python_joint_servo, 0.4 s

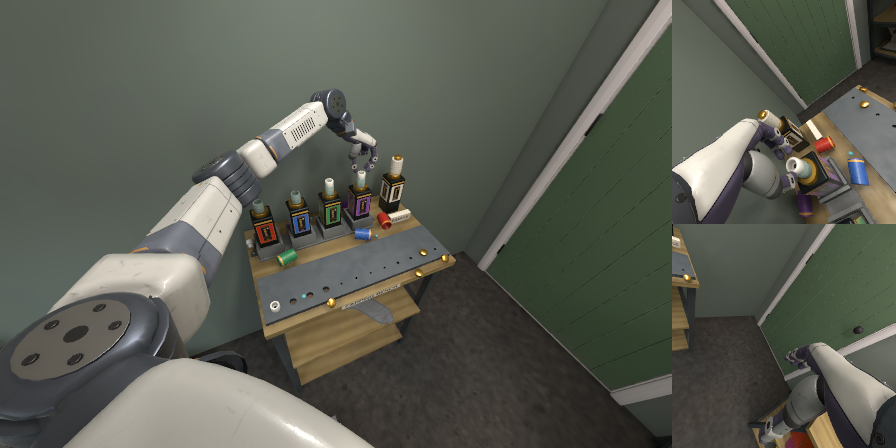R joints -2 142 -33 122 -31 7 162, 427 -456 270, 0 0 -100, 100 0 0, 96, tips 15 -12 123, 21 106 124, 4 106 125, -13 107 122, -28 104 102. L joints 77 39 -58 52 85 -69 -29, 731 329 246, 1 0 -100, -82 58 -1, 24, tips 15 -27 124, 24 -66 125, 6 -66 125, -10 -40 66, -21 -39 59. Torso joints 728. Base. Head 32 44. Camera 120 43 643, 61 38 -69, 53 -85 0
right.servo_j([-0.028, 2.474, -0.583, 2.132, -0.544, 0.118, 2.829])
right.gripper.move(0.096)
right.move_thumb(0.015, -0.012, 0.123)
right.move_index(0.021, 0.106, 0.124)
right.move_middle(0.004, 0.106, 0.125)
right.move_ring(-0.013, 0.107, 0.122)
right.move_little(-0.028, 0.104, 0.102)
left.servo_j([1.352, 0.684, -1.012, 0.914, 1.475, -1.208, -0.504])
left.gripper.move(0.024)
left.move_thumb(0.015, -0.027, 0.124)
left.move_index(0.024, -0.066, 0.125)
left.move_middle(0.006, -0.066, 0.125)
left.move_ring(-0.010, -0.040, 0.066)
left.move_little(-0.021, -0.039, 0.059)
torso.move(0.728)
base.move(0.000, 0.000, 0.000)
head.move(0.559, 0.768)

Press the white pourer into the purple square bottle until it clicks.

left.gripper.move(0.010)
left.move_thumb(0.015, -0.033, 0.124)
left.move_index(0.024, -0.057, 0.126)
left.move_middle(0.006, -0.058, 0.125)
left.move_ring(-0.010, -0.041, 0.066)
left.move_little(-0.021, -0.039, 0.060)
